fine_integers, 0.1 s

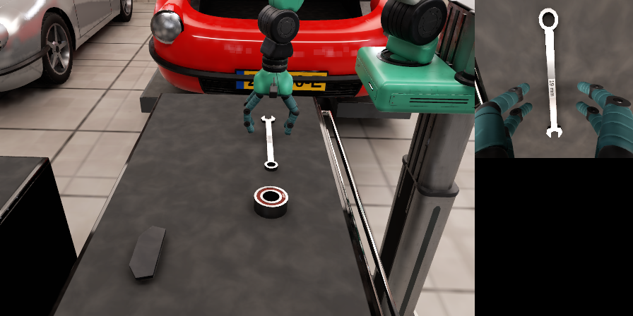R 416 166 998, 3 1 -100, 100 -1 3, 75, tips 18 -46 147, 18 46 147, -18 45 146, -18 -45 147. Camera 458 1087 1483, 3 -84 -54, -100 -4 1
41578,16622,99792,22196,22064,501,7509,1833,-4558,14658,1842,4551,14659,-1842,4539,14640,-1842,-4544,14675

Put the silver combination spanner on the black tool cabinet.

40455,16033,105405,21854,21726,2132,7514,1833,-4550,14661,1842,4603,14634,-1842,4614,14657,-1842,-4500,14676
